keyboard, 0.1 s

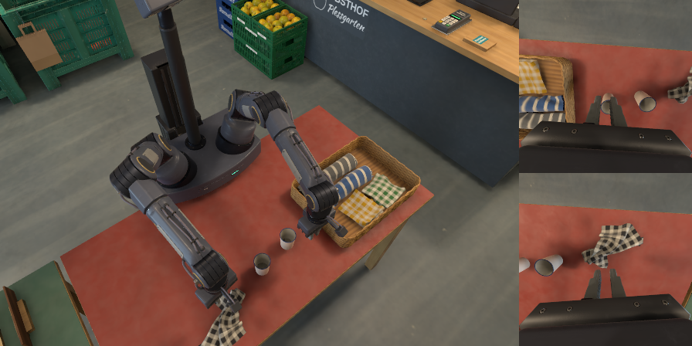R -126 1024 305, 0 100 1, -70 1 -72, 16. L 162 1005 497, 0 100 0, -80 1 -59, 16. Base. Camera 1216, -1 80 59, 100 1 0

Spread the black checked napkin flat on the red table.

B 4 -23 0.0
